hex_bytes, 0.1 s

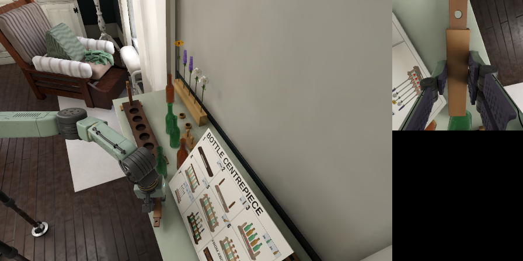R -87 727 371, 13 99 6, -99 13 -2, 25. Base. Camera 781, 4 70 71, 100 -6 0

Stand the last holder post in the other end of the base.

7B782C7CB8807AA9CDDF0800800800
